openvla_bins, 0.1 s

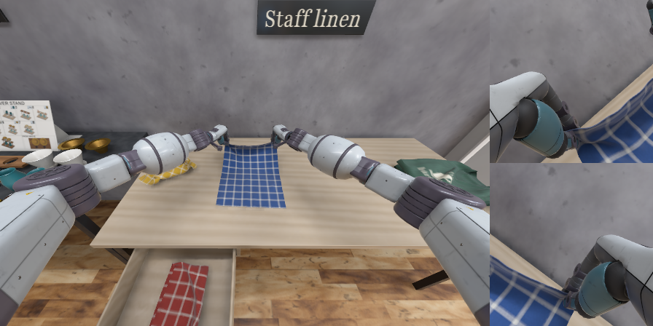R 175 -127 963, -10 35 93, -18 -93 33, 0, tips 21 53 153, 31 64 155, 5 55 151. L -112 -127 962, 19 34 92, -32 91 -27, 0, tips 19 -49 153, 30 -60 154, 11 -62 154. Base. Head 0 40. Camera 1457, 0 -76 -64

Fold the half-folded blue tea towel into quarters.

128 130 125 128 128 128 1 128 128 128 128 128 128 128 128 128 128 130 125 128 128 128 1 128 128 128 128 128 128 128 128 128 128 128 128 128 128
